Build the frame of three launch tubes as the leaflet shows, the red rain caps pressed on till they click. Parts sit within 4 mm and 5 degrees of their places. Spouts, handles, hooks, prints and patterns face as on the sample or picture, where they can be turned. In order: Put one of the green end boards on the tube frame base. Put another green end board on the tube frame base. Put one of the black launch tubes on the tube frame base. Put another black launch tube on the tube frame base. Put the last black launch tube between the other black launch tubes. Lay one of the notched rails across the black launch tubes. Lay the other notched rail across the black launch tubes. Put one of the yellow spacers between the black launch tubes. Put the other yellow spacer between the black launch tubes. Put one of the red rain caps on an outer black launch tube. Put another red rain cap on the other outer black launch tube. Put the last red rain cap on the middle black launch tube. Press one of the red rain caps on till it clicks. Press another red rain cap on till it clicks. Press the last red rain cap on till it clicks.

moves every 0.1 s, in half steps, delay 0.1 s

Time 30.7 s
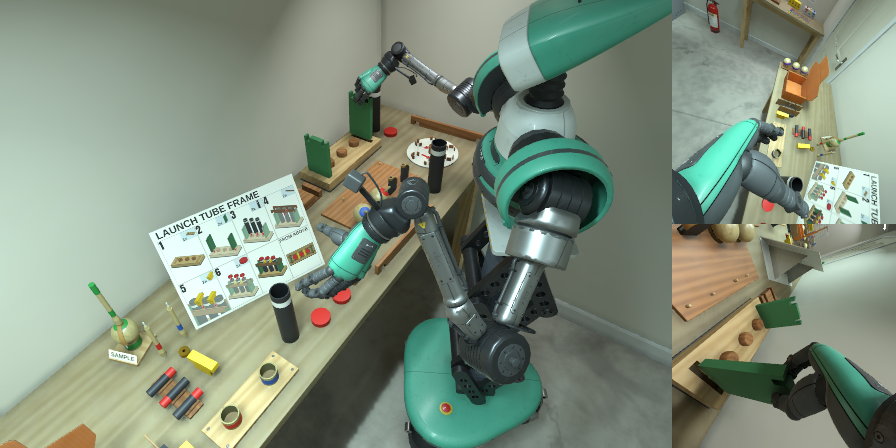C544 R509713633452580534439498421014t516529624i524558625m506558625r490543555l478542551e592682571 L479653385433555550530458586096t515512623i521394624m504394625r487393622l472396602e559686354

R501506496506498497500
R502508498
R502512498
R500514500
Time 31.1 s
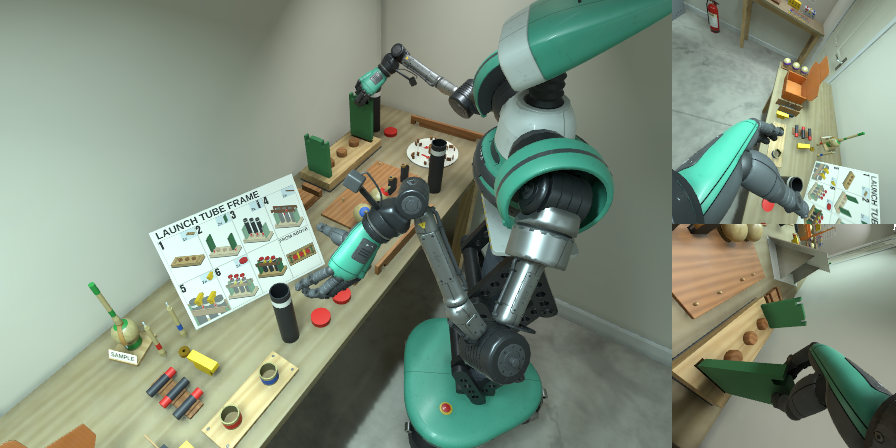C544 R510714633452580537440501420014t516529624i524558625m506558625r490543555l478542551e593683571 L479653385433555550530458586096t515512623i521394624m504394625r487393622l472396602e559686354

R500516500
R500512500
R500510498
hold
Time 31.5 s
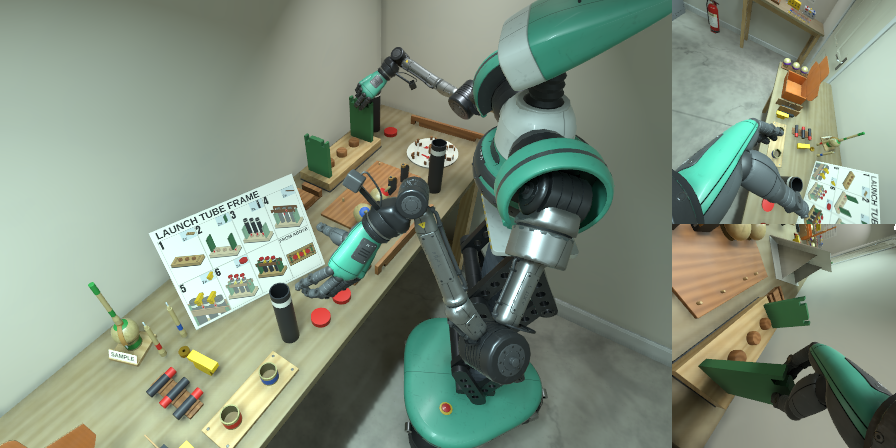C544 R510718633452580536440501420014t516529624i524558625m506558625r490543555l478542551e592684570 L479653385433555550530458586096t515512623i521394624m504394625r487393622l472396602e559686354

R502500500
R502498500
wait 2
R500502500
R500508500
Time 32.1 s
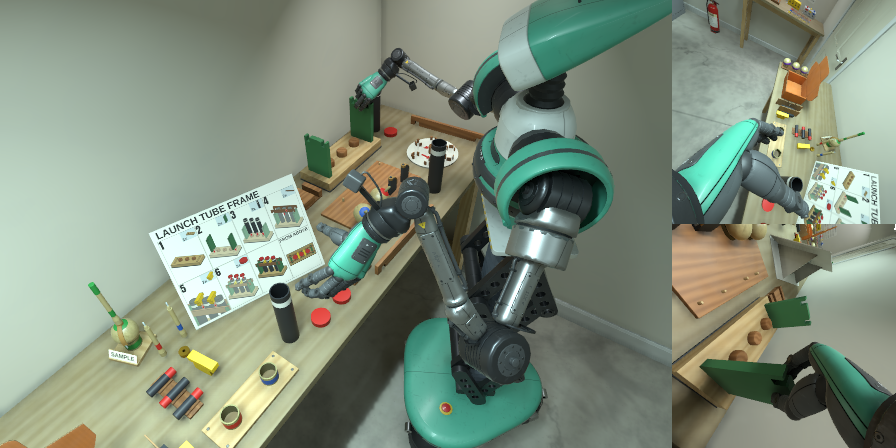C544 R510718633452580537440501420014t516529624i524558625m506558625r490543555l478542551e593684570 L479653385433555550530458586096t515512623i521394624m504394625r487393622l472396602e559686354

R502514500
R502518498502498500500
R502516498
R502512500t500510498i499494498m500497499
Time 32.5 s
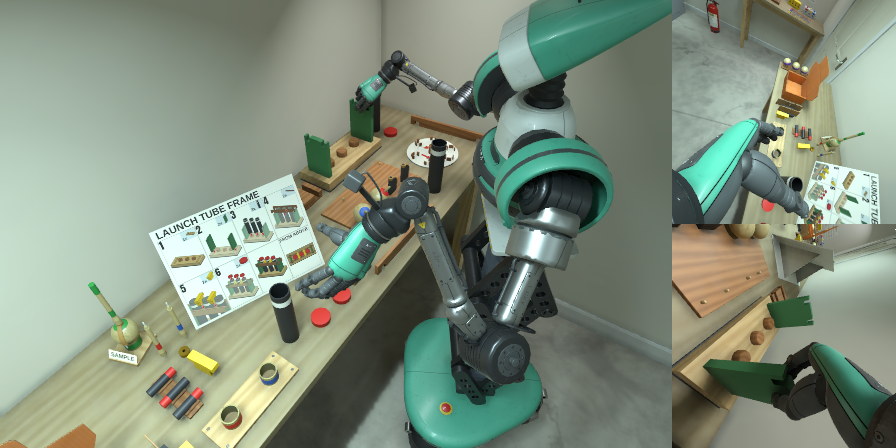C544 R510721633452580537440501420014t516529624i524558625m506558625r490543555l478542551e592684570 L479653385433555550530458586096t515512623i521394624m504394625r487393622l472396602e559686354

R502508500t500503499i500498499m500499499
Rt500499500i500501500m500501500
Ri500501500m500501500
Rt501499500i500502500m500502500
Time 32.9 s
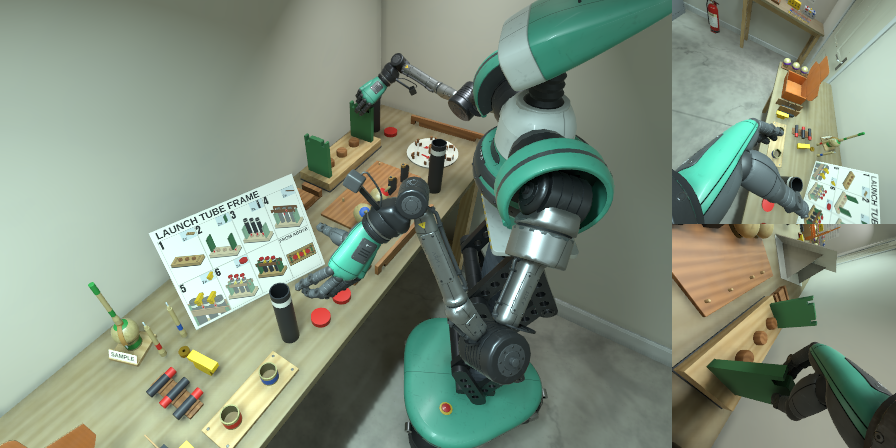C544 R510723633452580537441502419016t515528625i524559626m506559625r490543555l478542551e592685570 L479653385433555550530458586096t515512623i521394624m504394625r487393622l472396602e559686354

R500492500t501498500i500502500m500503500
R500480500t500495500i500507500m500507500r500499501l500499501
R500464502500502498500i500508500m500508500r500499502l501498504e498496502
R503456506498504498500t499501500i500504500m500503501r500500505l500499503
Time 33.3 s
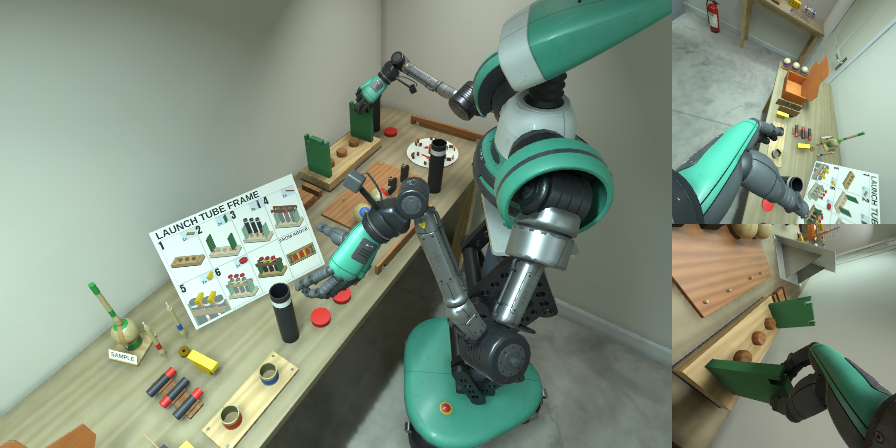C544 R510721633452580537441502419025t516524625i524564626m506564625r490542556l478542551e593684570 L479653385433555550530458586096t515512623i521394624m504394625r487393622l472396602e559686354

R504450512498510500500t499497500i500506500m500506501r500499504l501498505
R507452521498518500500t499492500i500510500m500510500r500498507l500500503
R513458533498526500500t500486500i500515500m500515500r500499505l500500503
R516464540498532500500t500485500i500515500m500515500r500500504l500500502
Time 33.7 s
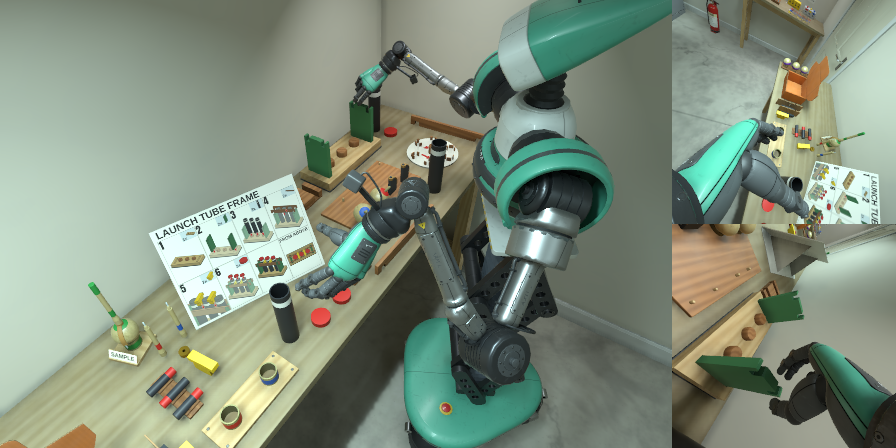C544 R511711636456581540433501425040t515519625i524574626m506574625r490540563l478540557e593683571 L479653385433555550530458586096t515512623i521394624m504394625r487393622l472396602e559686354

R517472546498536498500t500490500m500510500r500500502
R517476550498538498500 L500500500
R519484552498538500500l501500501
R521492552500538500500
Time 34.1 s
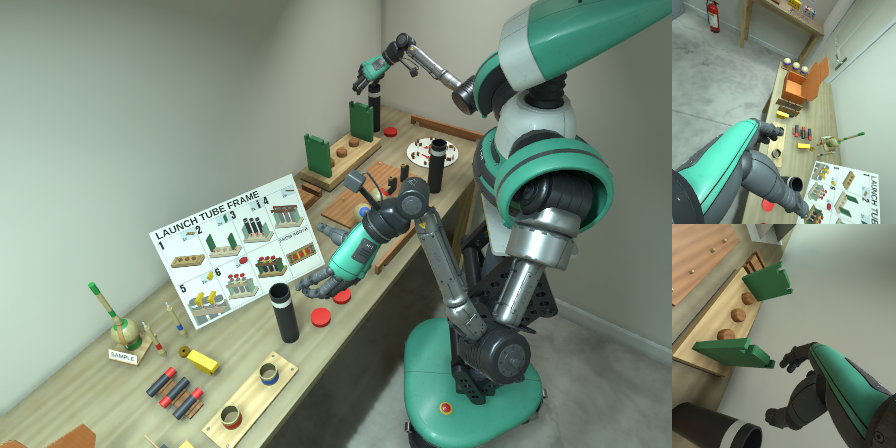C544 R516705646468582548417500445064t515507625i524586626m506586626r490540566l478540558e595681572 L479653385433554550530458586096t515512623i521394624m504394625r487393622l472396602e559686354

R522498553500538498500e498498500
R521504552500538498500l500499501
R519508548500536500500
R518510544500532500500
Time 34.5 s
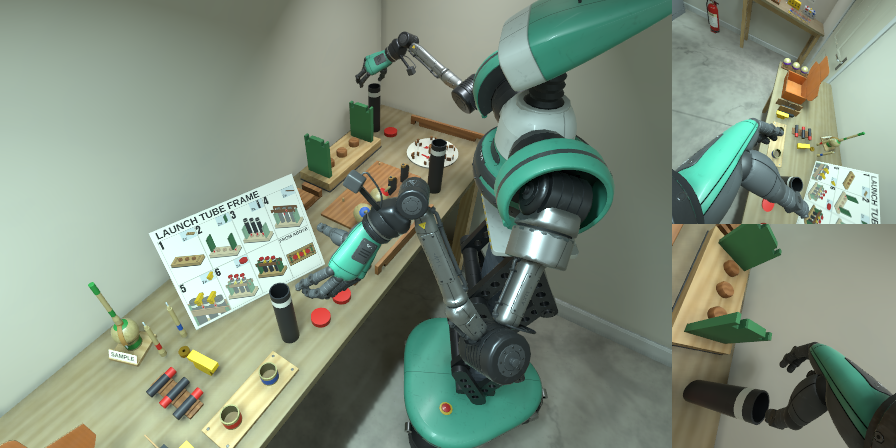C544 R521705657482582554405500469065t515506625i524586626m506587626r490540566l479539559e595680573 L479653385433554550530458586096t515512623i521394624m504394625r487393622l472396602e559686354

R515510534500526500500
R511508523500518498500
R506504511500510500500
hold
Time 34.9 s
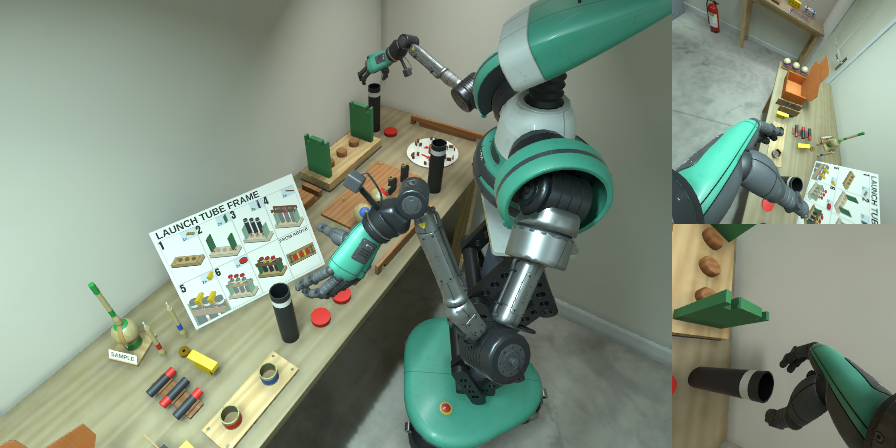C544 R524707664492583556401500485065t515506625i524586626m506587626r490540566l479539560e595679574 L479653385433555550530458586096t515512623i521394624m504394625r487393622l472396602e559686354

hold
hold
hold
R502508500
R502518500
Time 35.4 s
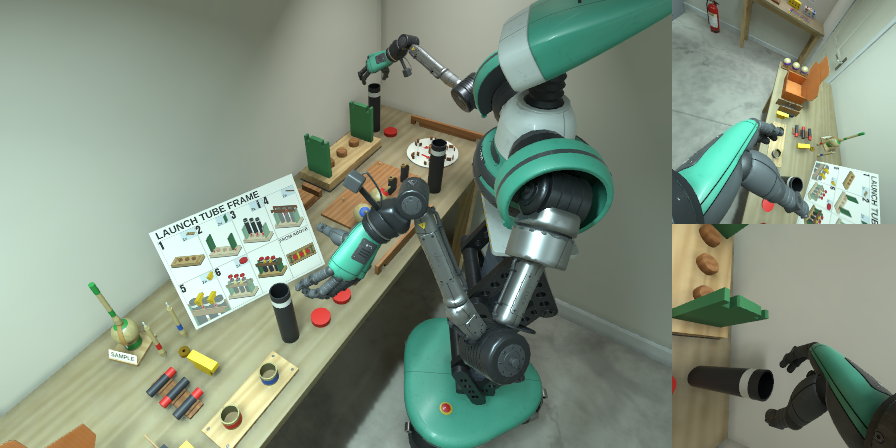C544 R524707664492583556401500486065t515506625i524586626m506587626r490540566l479539560e595679574 L479653385433555550530458586096t515512623i521394624m504394625r487393622l472396602e559686354

R502528500
R502534500
R500538500
R500536500t500501500i500498500m500497500
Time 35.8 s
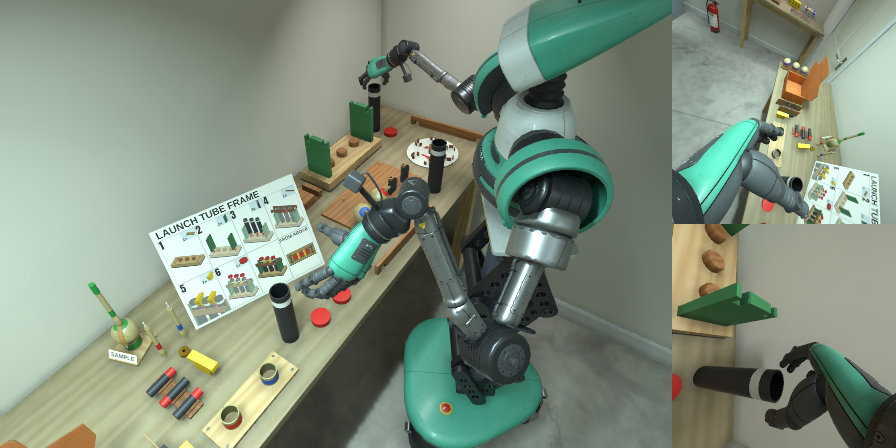C544 R524714664492583556401500486065t515506625i524586626m506587626r490540566l479539560e594681573 L479653385433555550530458586096t515512623i521394624m504394625r487393622l472396602e559686354

R500530498t500503500i500496500m500495500
R500520498i500496500m500495500
R500512500t500503500i500495500m500495500
R500502500t500503500i500495500m500495500
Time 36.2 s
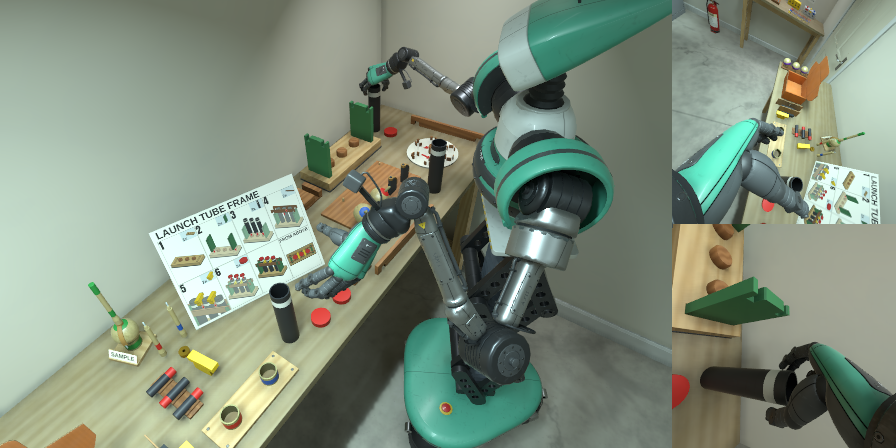C544 R524719664492583556401500486058t515509625i524583626m506582626r490540566l479539560e594682572 L479653385433555550530458586096t515512623i521394624m504394625r487393622l472396602e559686354

Rt500503500i500495500m500495500
Rt500503500i500495500m500495500
Rt500504500i500494500m500495500
R500498500t500504500i500494500m500494500
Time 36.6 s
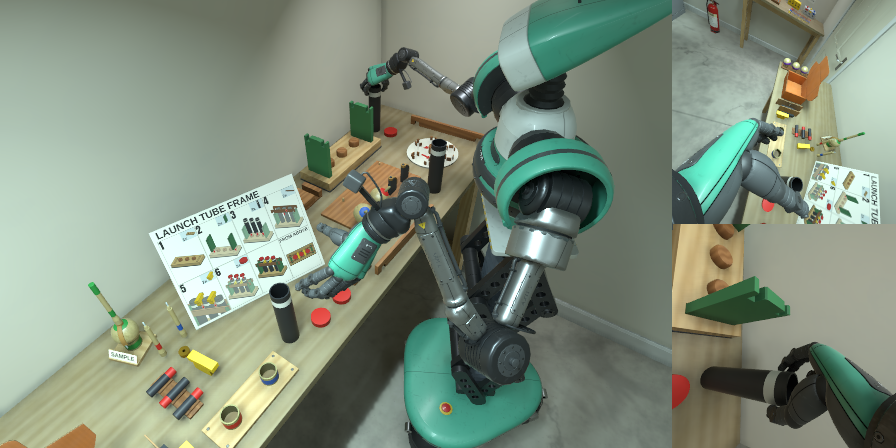C544 R524719664492583556401500486049t515512625i524576626m506576626r490540566l479539560e594682572 L479653385433554550530458586096t515512623i521394624m504394625r487393622l472396602e559686354

R500490500t500500499i500497500m500494500
R500480500t500503499m500499499
R500460500500498500500t500509499i499497499m500498499r500500498l500501498
R499440496500494500500t501514499i499496499m500497498r500500497l501500497
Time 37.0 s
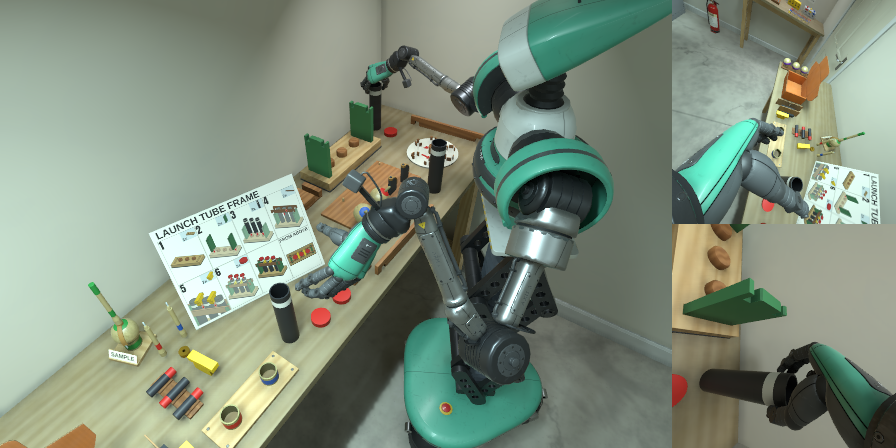C544 R524717664492583556401500486046t515512624i524573626m506573626r490540566l479539560e594682572 L479653385433555550530458586096t515512623i521394624m504394625r487393622l472396602e559686354

R495418491500488502500i499495499m500495498r500500497l501501497e502482512
R492404485500486502500t501513499i499493499m500493498r500500497l501501497e498476514
R487396480500484502500r500500497e496472517
R482394474500482502500t500513499r500500497l500500498
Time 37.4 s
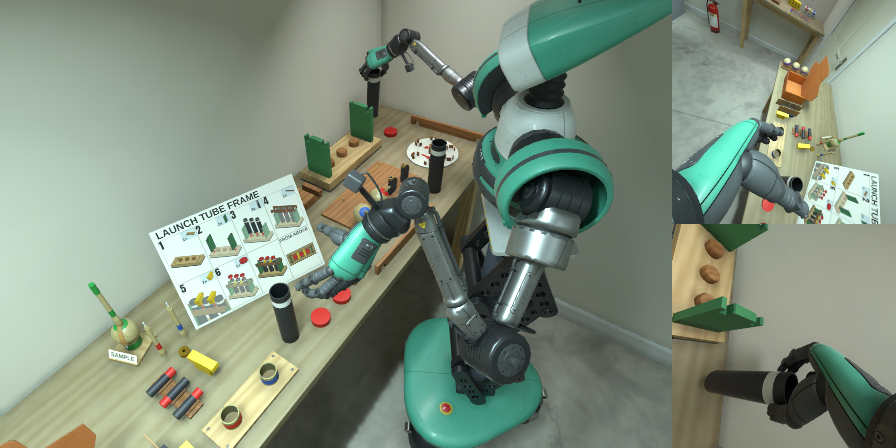C544 R523700662487582555402499478044t515514624i524573626m506573625r490540562l479540556e595678574 L479653385433555550530458586096t515512623i521394624m504394625r487393622l472396602e559686354

R477398465500482502500m500494499r500500497l500500498
R474402457500484500500
R469410450498484500500r500501497l500501498
R462418443498484500500
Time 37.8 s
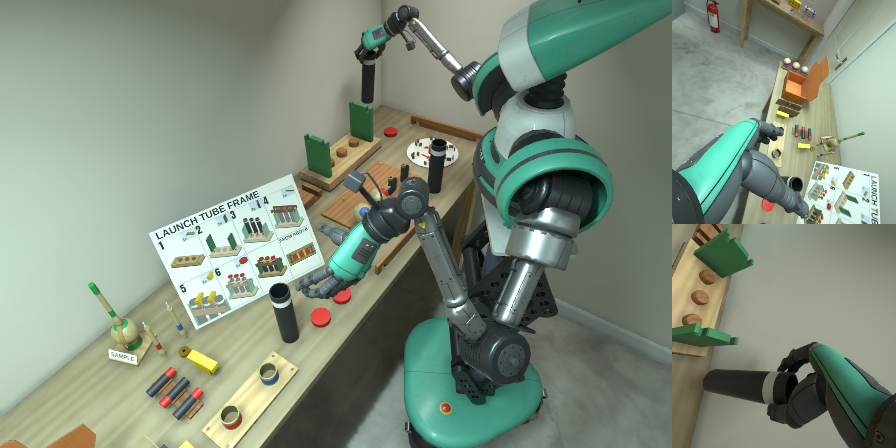C544 R518679654480582554406499466044t515514625i524573626m506573626r490540559l479540553e594672578 L479653385433555550530458586096t515512623i521394624m504394625r487393622l472396602e559686354

R456432433500484502500
R453450424500484502500r499501499l500501499
R452480418500486500500e485514492
R454506418500486498500e486526486
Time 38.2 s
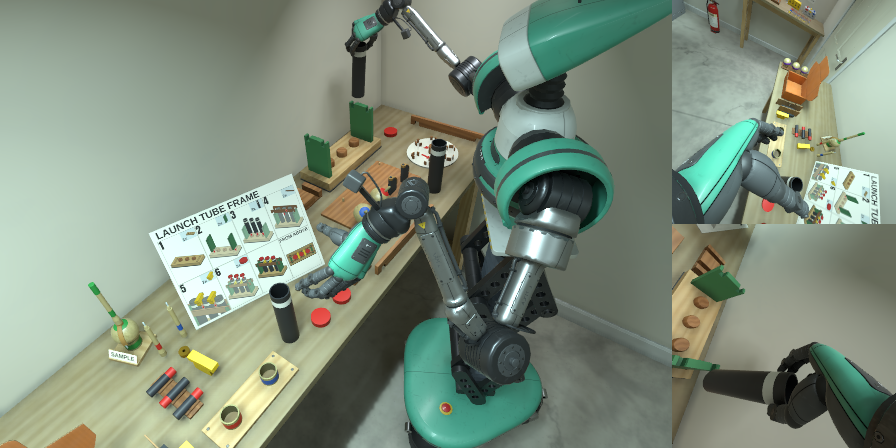C544 R508667640473582551410498456044t515514625i524573626m506573626r490541557l478542552e592669579 L479653385433555550530458586096t515512623i521394624m504394625r487393622l472396602e559686354

R459538427500486498500i500493499r500502499l500500499
R471562439498486500500
R484586456498486500500
R496598472500488498500
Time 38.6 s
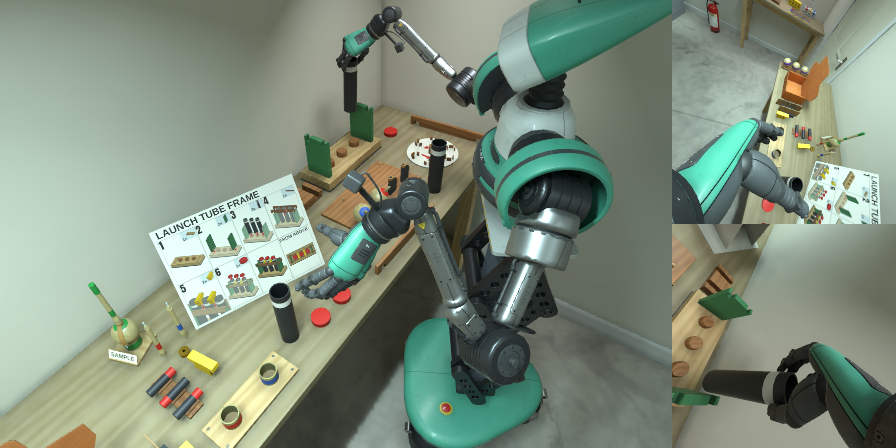C544 R500676625469582548415499448044t515514625i524573626m507573626r490543556l478542551e591675575 L479653385433555550530458586096t515512623i521394624m504394625r487393622l472396602e559686354

R504600487500488498500
R510592497500490498500
R508574501500492498500
R506552501500494498500
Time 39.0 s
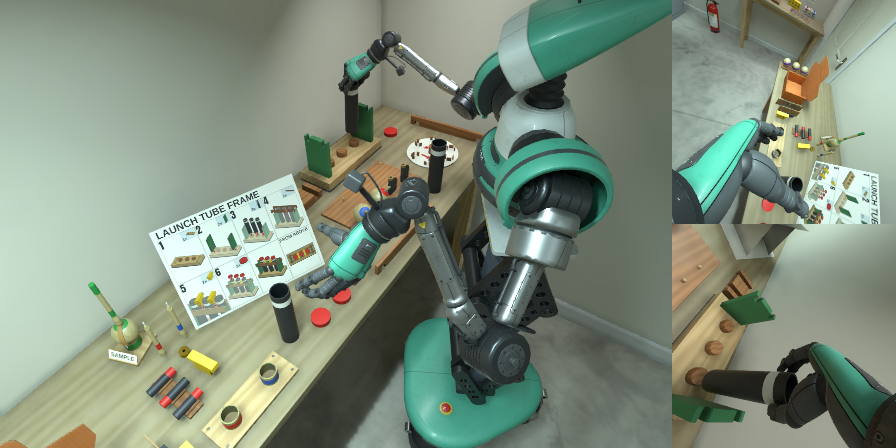C544 R501696623467583546419500441044t515514625i524573626m507573626r490543556l478542551e594684570 L479653385433555550530458586096t515512623i521394624m504394625r487393622l472396602e559686354

R504526501
hold
hold
hold
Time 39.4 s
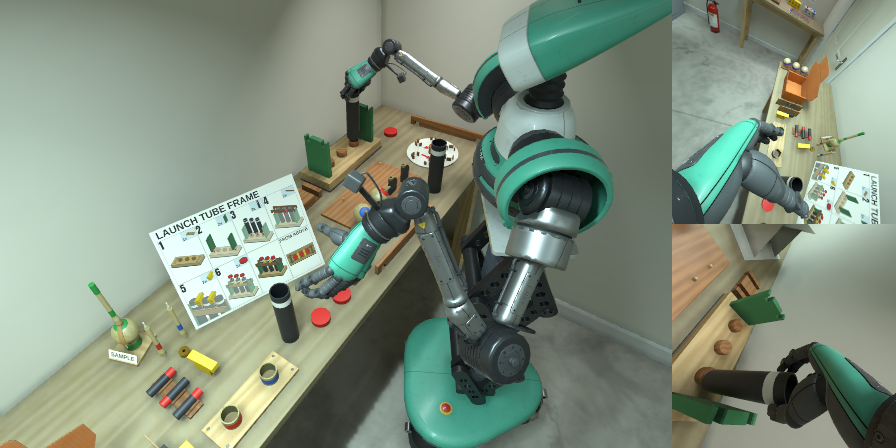C544 R502701623467583545420501439044t515514625i524573626m507573626r490543556l478542551e595686569 L479653385433555550530458586096t515512623i521394624m504394625r487393622l472396602e559686354

hold
hold
hold
hold
hold
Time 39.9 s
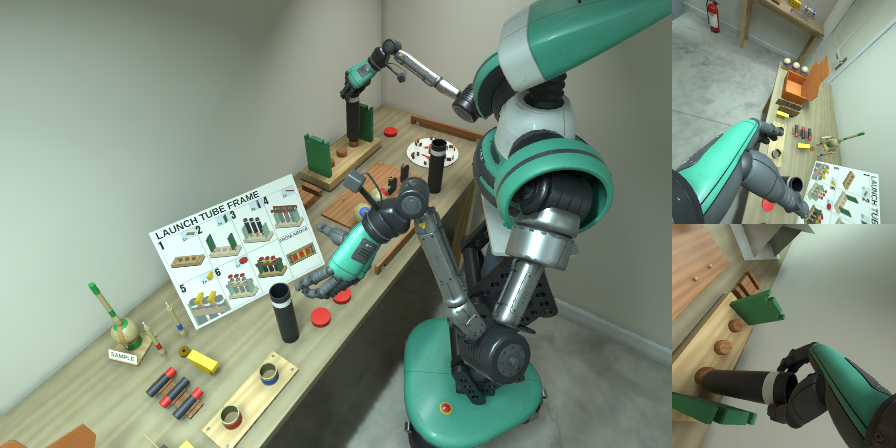C544 R502701623467583545420501440044t515514625i524573626m507573626r490543556l478542551e595686569 L479653385433555550530458586096t515512623i521394624m504394625r487393622l472396602e559686354

R498500498498500498500
R495502497495500497500
R494504497495500497500
R494506497495500497500
R498510498
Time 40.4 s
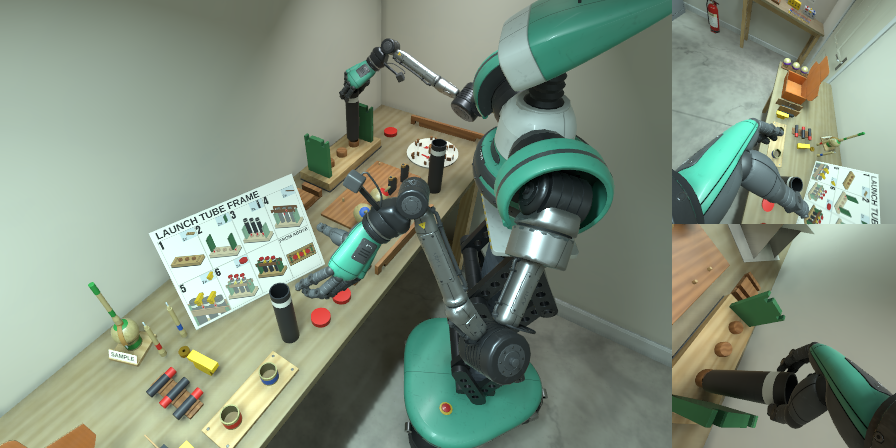C544 R501701623468584543420501439044t515514625i524573626m507573626r490543556l478542551e594685569 L479653385433555550530458586096t515512623i521394624m504394625r487393622l472396602e559686354

R500512500
R500516500t502513498
R500518500
R502518498
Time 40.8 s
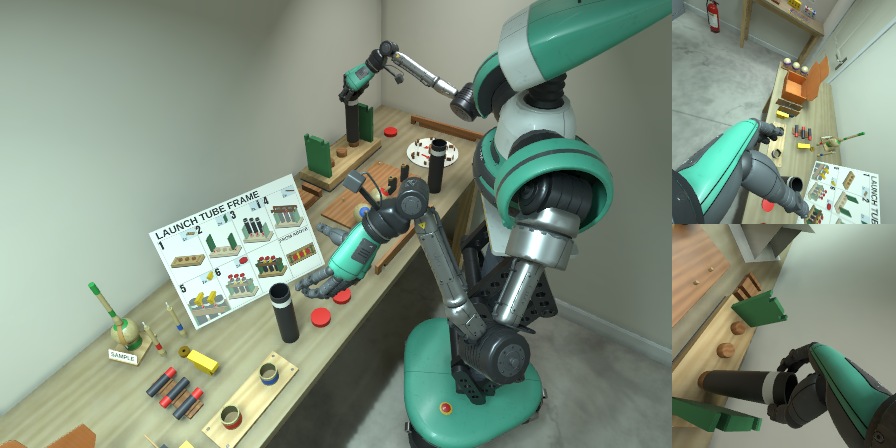C544 R500704623469585542420501440044t515514625i524573626m507573626r490543556l478542551e594686569 L479653385433555550530458586096t515512623i521394624m504394625r487393622l472396602e559686354

R502520498e495508493
hold
hold
R500498500
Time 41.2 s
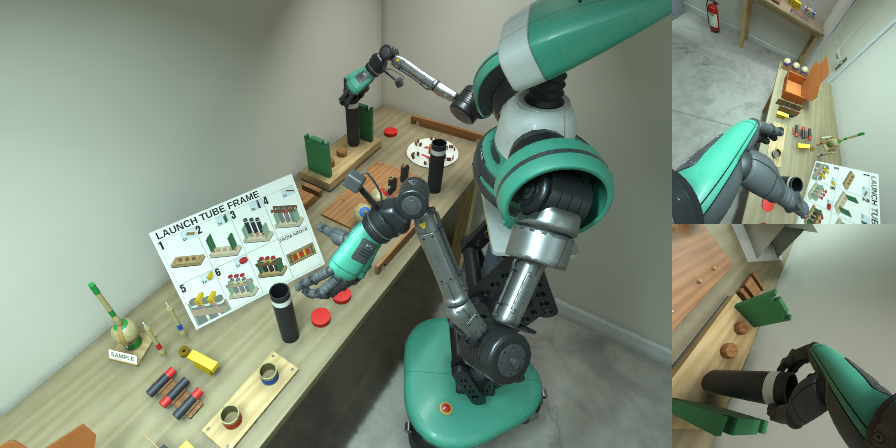C544 R500707622469585542420501439044t515514624i525573626m507573626r490543556l478542551e593687568 L479653385433554550530458586096t515512623i521394624m504394625r487393622l472396602e559686354

hold
hold
hold
hold
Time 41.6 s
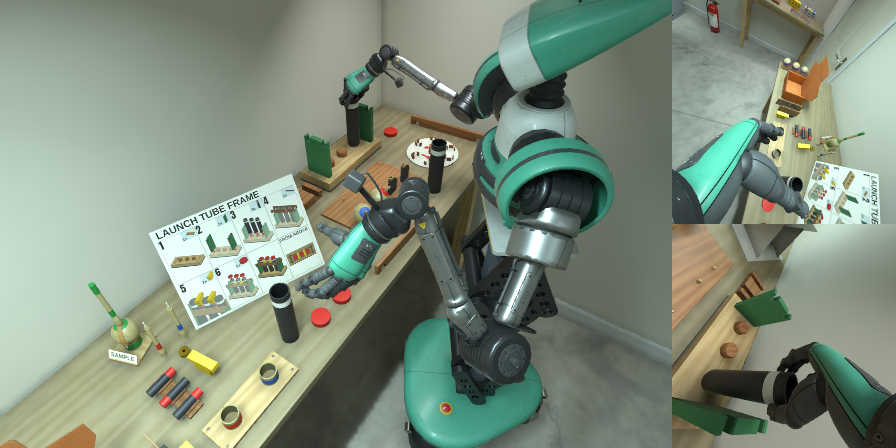C544 R500707622469585542420501440044t516514624i525573626m507573626r490543556l478542551e593687568 L479653385433554550530458586096t515512623i521394624m504394625r487393622l472396602e559686354

R500502500
R500504500
R502510500
R500510500500500502500
R500510500
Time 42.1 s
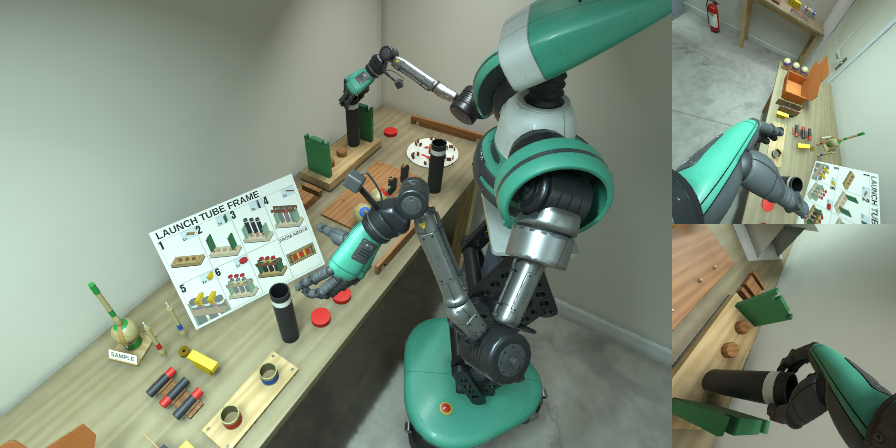C544 R500708623469585542420501440044t516514624i525573626m507573626r490543556l478542551e593687568 L479653385433554550530458586096t515512623i521394624m504394625r487393622l472396602e559686354

R500508498t501509499i499495499m500495498
R502506498t500503500i500498500m500498500
R500506500t500499500i500501500m500501500
Ri500502500m500502500
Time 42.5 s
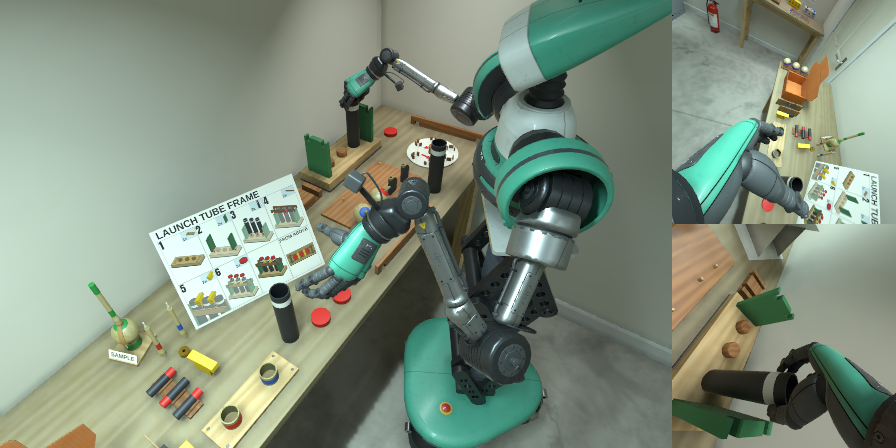C544 R501710622468585542420500440045t515513624i525573626m507573626r490543556l478542551e594688567 L479653385433554550530458586096t515512623i521394624m504394625r487393622l472396602e559686354

R498502500t501499500i500503500m500502500
R500490500t501498500i500503500m500503500
R502478500t500495500i500507500m500507500r500499501l500499501
R505464495t500494500i499508500m500509500r500499502
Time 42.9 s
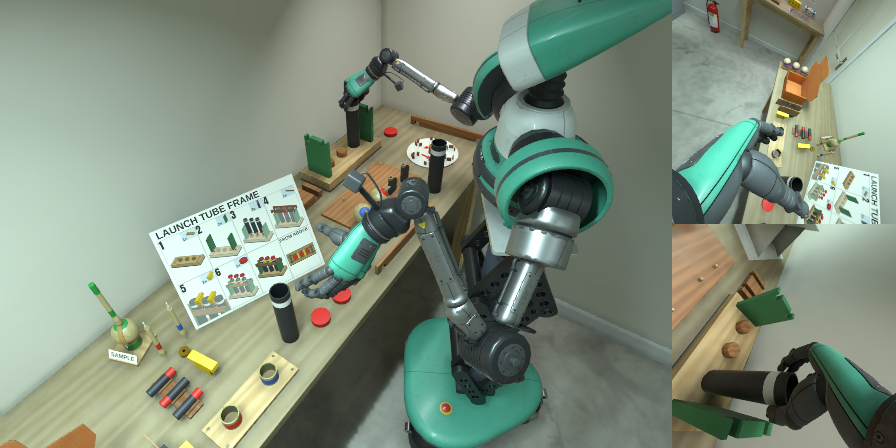C544 R500709622468585542420500440051t516511624i525577626m507576626r490543556l478542551e594688567 L479653385433555550530458586096t515512623i521394624m504394625r487393622l472396602e559686354

R510458486500498500500t500499500i499503500m500504500r500498506l501498505
R522464471500494500500t500496500i499505500m500506500r500499504l501499504
R536474453500490502500t500498500i500504500r500497504l501499506
R553488432500486502500t500499500r500498504
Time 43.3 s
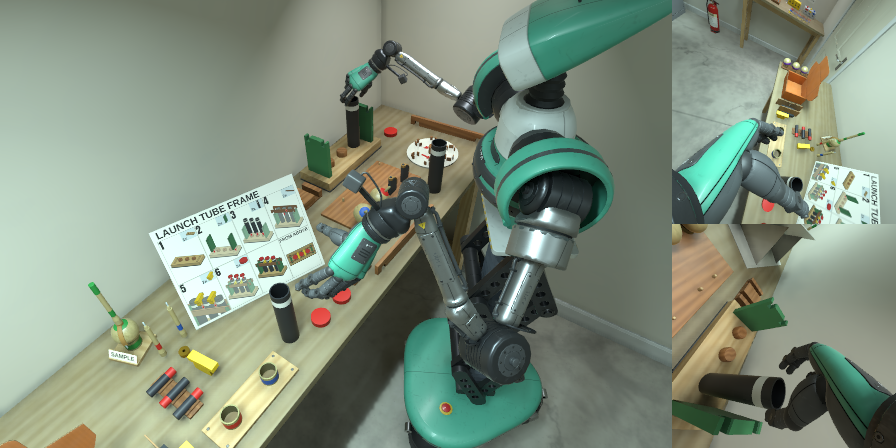C544 R503702618467585542422500437063t515506624i524584626m507584626r490541561l478540555e596687568 L479653385433555550530458586096t515512623i521394624m504394625r487393622l472396602e559686354

R565498418500484502500t500501500l500499503e559544457
R575506413500482500500l500500502e562544451
R579508412500480500500r500501501e563538449
R581508418500478498500r500501501e564528451
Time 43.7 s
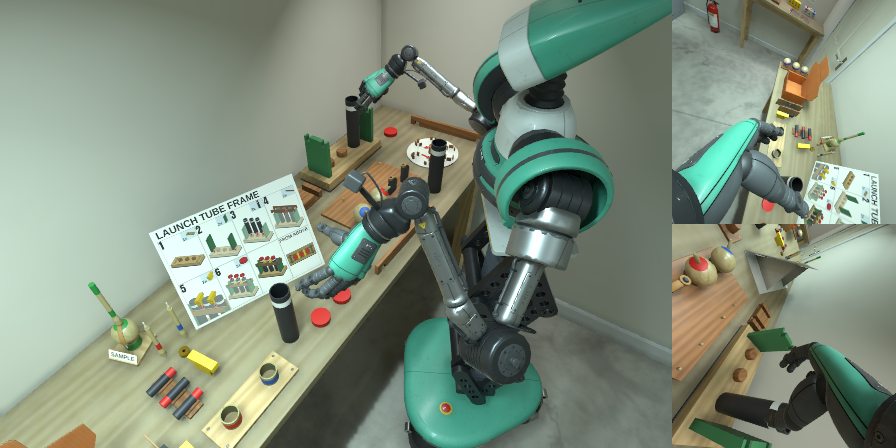C544 R517701601461584538430500429065t515506624i524586626m507587626r490539565l478539559e608695560 L479653385433554550530458586096t515512623i521394624m504394625r487393622l472396602e559686354

R584508422497476496500r500501501e562522451
R588508425497472496500e560516451
R591508429497470496500
R594508434497468494500
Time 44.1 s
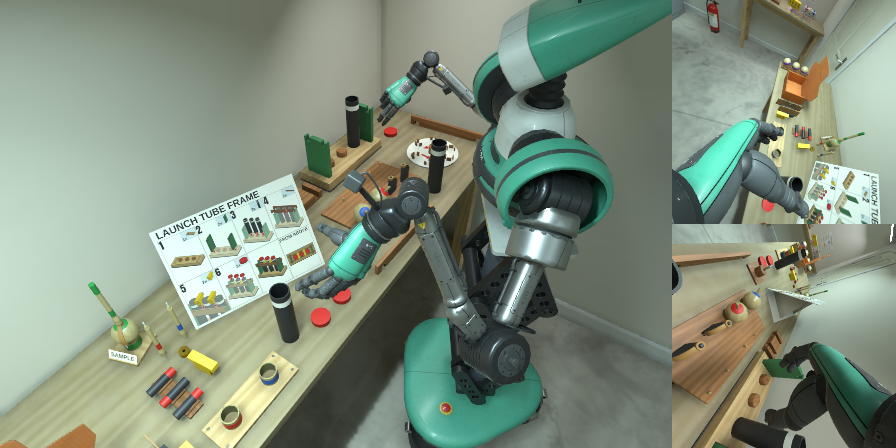C544 R534703585456584531443501418065t515506624i524586626m507587626r490540566l478539560e621700549 L479653385433555550530458586096t515512623i521394624m504394625r487393622l472396602e559686354

R596508436497468492500e578482467
R597510440495466493500e593462475
R597510442495464493500e604442481
R593510446495464493500e592440479
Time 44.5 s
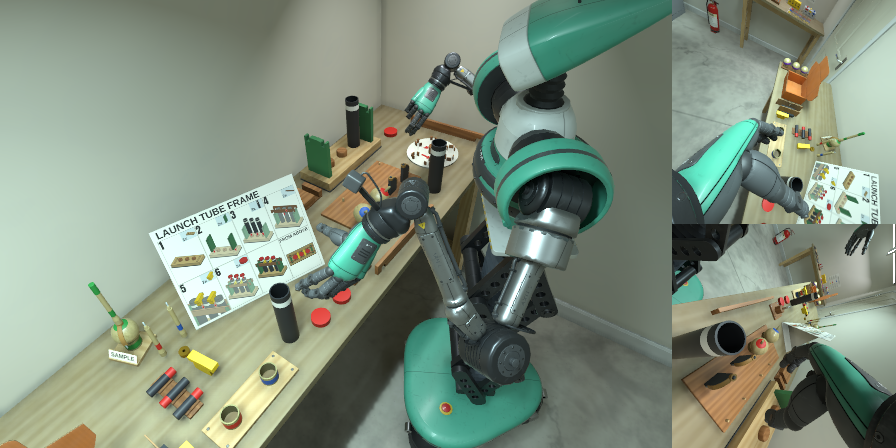C544 R553705572454587520463502407065t515506624i524586626m507587626r490540566l478539560e637698541 L479653385433555550530458586096t515512623i521394624m504394625r487393622l472396602e559686354

R586512452495466493500
R567512462495472493500
R547510473497480494500
R524506486497490496500
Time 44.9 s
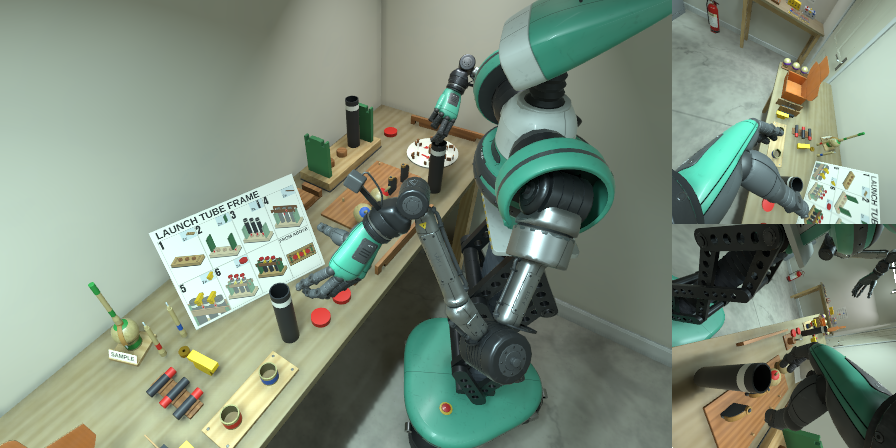C544 R569707562455589508484501401065t515506624i524586626m507587626r490540566l478539560e651689535 L479653385433554550530458586096t515512623i521394624m504394625r487393622l472396602e559686354

hold
hold
R500500500500498500500
hold
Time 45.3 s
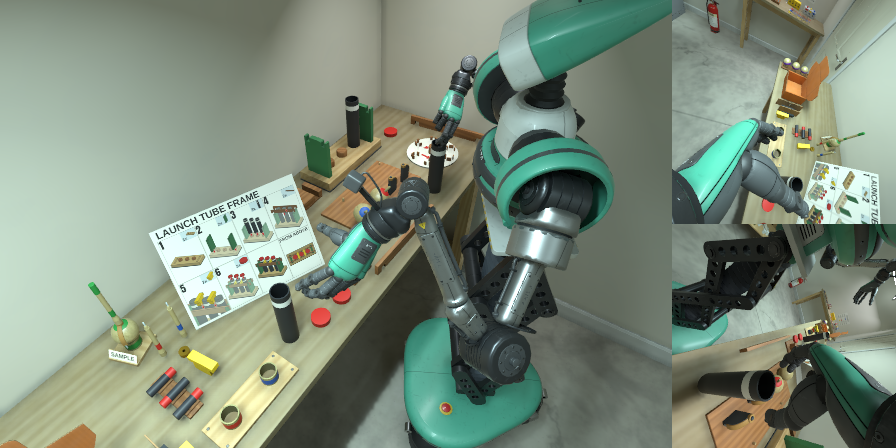C544 R571708561456590506487500401065t515506624i524586626m507587626r490540566l478539560e653688534 L479653385433554550530458586096t515512623i521394624m504394625r487393622l472396602e559686354

R500500500500500500500
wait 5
R500500500
hold
hold
R500508500
R502518500
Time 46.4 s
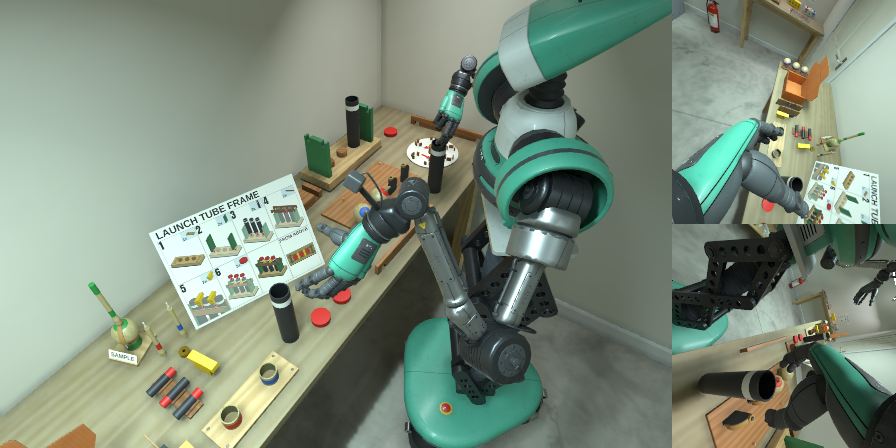C544 R571708561456590506488500401065t515506624i524586626m507587626r490540566l478539560e653688534 L479653385433554550530458586096t515512623i521394624m504394625r487393622l472396602e559686354

R502528500
R502534500
R500536500
R500536498t500503500i500498500m500497500
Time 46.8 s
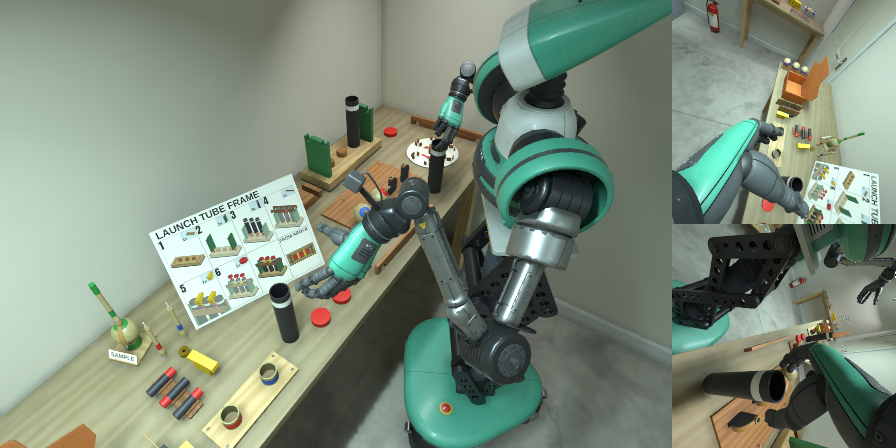C544 R572714561456590506488500401065t515506624i524586626m507587626r490540566l478539560e653688532 L479653385433554550530458586096t515512623i521394624m504394625r487393622l472396602e559686354

R500530500t500505500i500496500m500495500
R502520500t500505500m500495500
R502510500t500505500i500496500m500494500
Rt500504500i500496500m500494500
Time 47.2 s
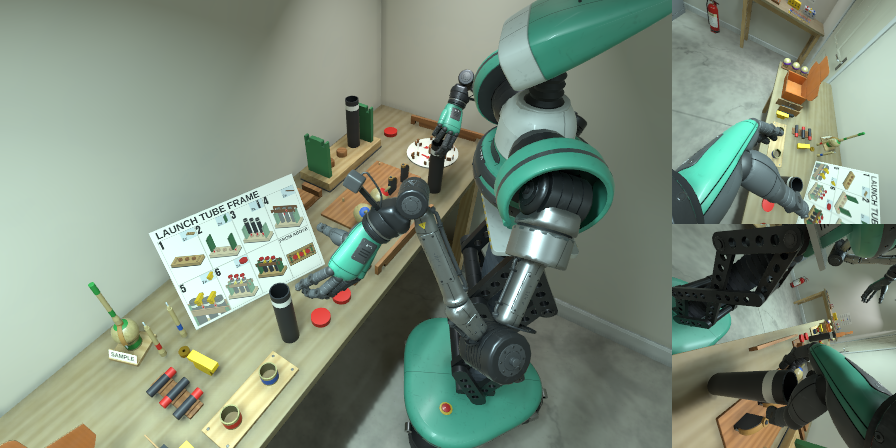C544 R572719561456590506488500401056t515511624i524583626m507582626r490540566l478539560e653689530 L479653385433555550530458586096t515512623i521394624m504394625r487393622l472396602e559686354

Rt500504500i500496500m500494500
Rt499504500i500495500m500494500
Rt499504500i500495500m500494500
Rt500499500i500494500m500499499
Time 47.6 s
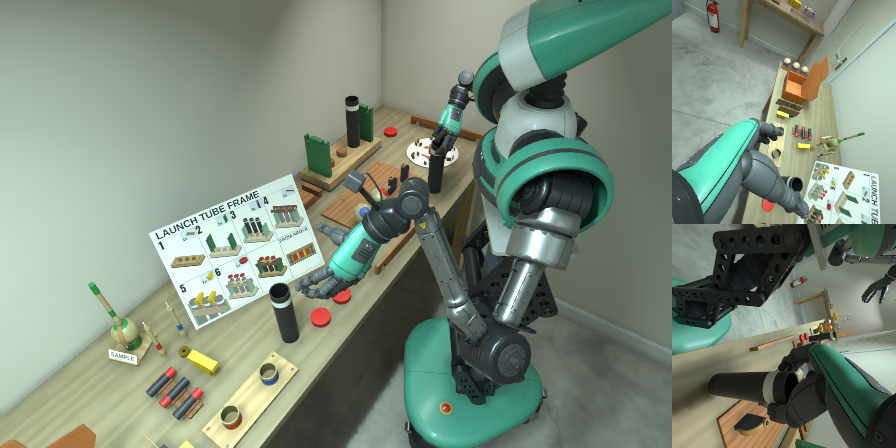C544 R572720560456590506488500401047t515514625i524577626m507575626r490540566l478539560e653689530 L479653385433554550530458586096t515512623i521394624m504394625r487393622l472396602e559686354

R500492502i500494500
R501482506502500500500t500502500i500499500m500498499
R503468518502502500500t500508499i500498499m500495499l501500499
R505460534502504500500t500513499i499497499m500494499r500500497l501500497
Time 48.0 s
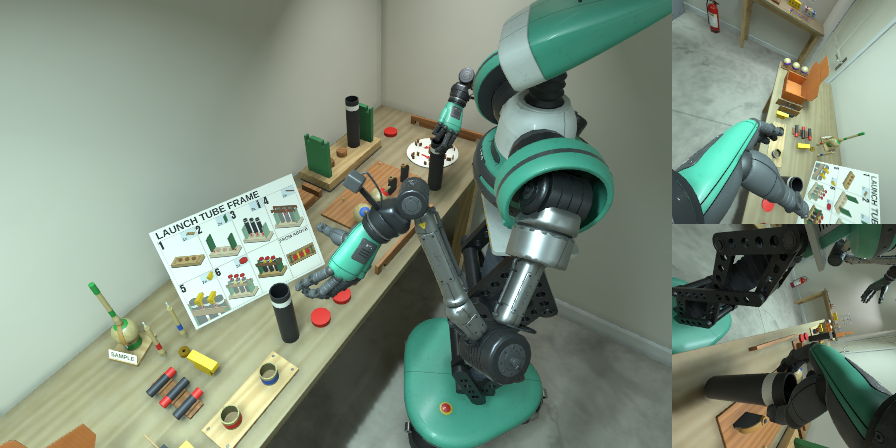C544 R572717561456590506488501401046t515513625i524574626m507574625r490540566l478539560e653689530 L479653385433554550530458586096t515512623i521394624m504394625r487393622l472396602e559686354

R502456556502510500500t500514499i499495499m500493499
R499458577504514499500t500513498r500500497l501500497
R484464589506518499500i499494499m499492498r500500497l500500498
R466470592506520499500l500500498
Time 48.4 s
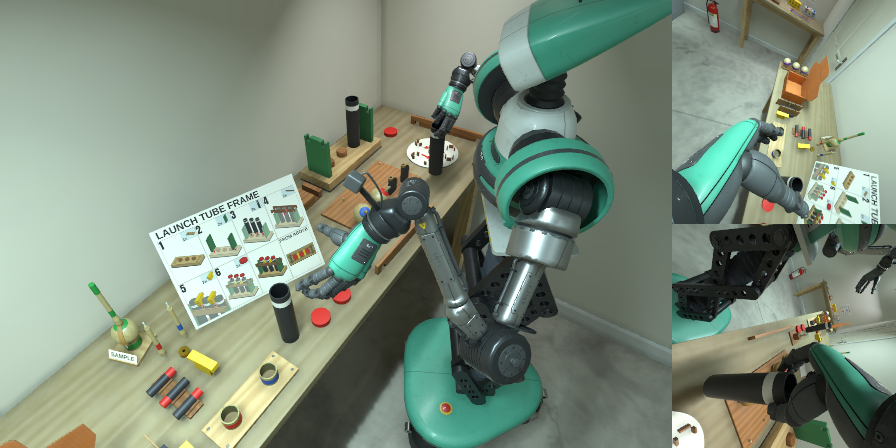C544 R572708577457590513478503402044t515515624i524574625m507574626r490540562l479539556e650686541 L479653385433554550530458586096t515512623i521394624m504394625r487393622l472396602e559686354

R445476584506522499500r500500497l500500498
R427480573506522499500
R409484555504520499500r500501497l500501498
R399484541504520501500
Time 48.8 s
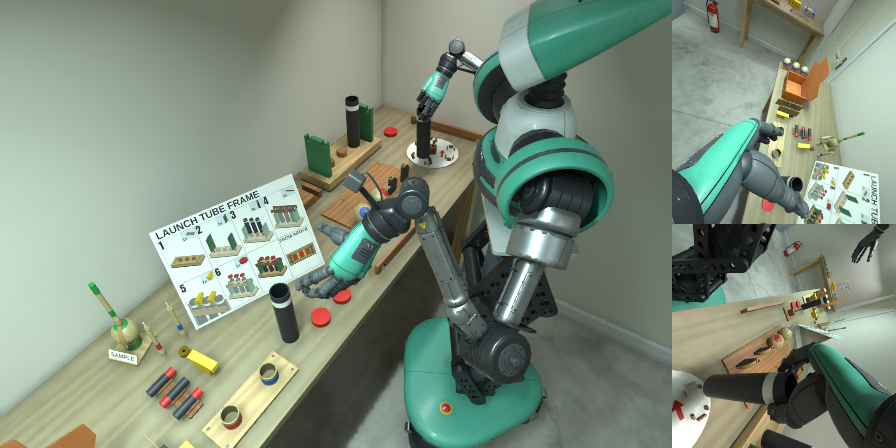C544 R561704591460590520466506406044t515515624i523573625m506574626r490540559l479540554e644685552 L479653385433554550530458586096t515512623i521394624m504394625r487393622l472396602e559686354

R393488527504518501500
R389490518504516501500r499501499l500501498
R386492510502516502500
R387494504502514502500
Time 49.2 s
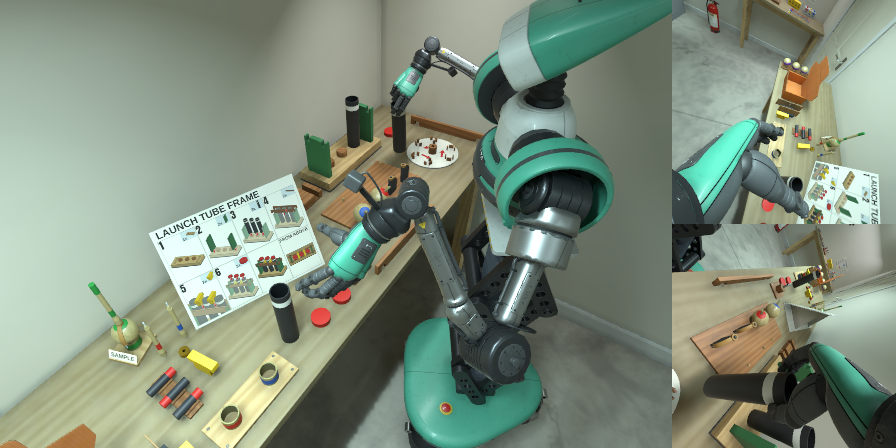C544 R538702597463589526455507411044t515515624i523573625m506574625r490541557l478541552e632681564 L479653385433555550530458586096t515512623i521394624m504394625r487393622l472396602e559686354

R386494496500512502500t499513498i500495499r500501499l500501499
R386496492498512502500e431472540
R385498488499510504500
R387498486499510504500
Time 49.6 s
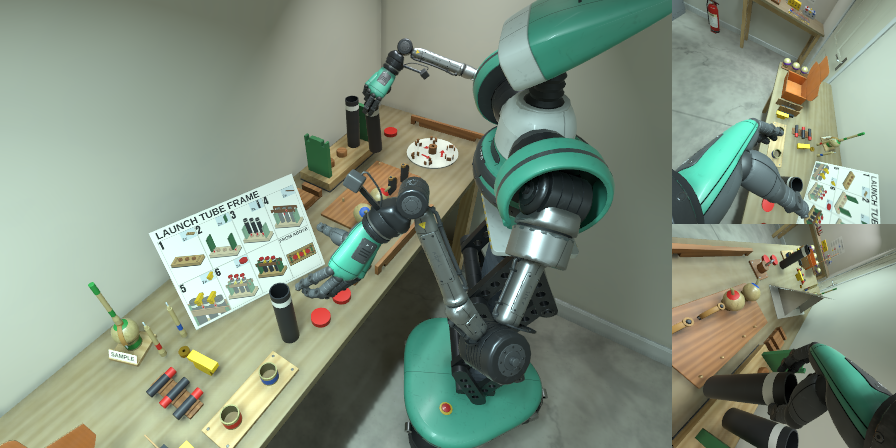C544 R515701597465589529447506416044t515515624i524573625m506574625r490542556l478542551e618675574 L479653385433555550530458586096t515512623i521394624m504394625r487393622l472396602e559686354

R393498485496508503500
R401500486496508503500
R407500487497506505500e424484507
R409502485497506505500e416516490
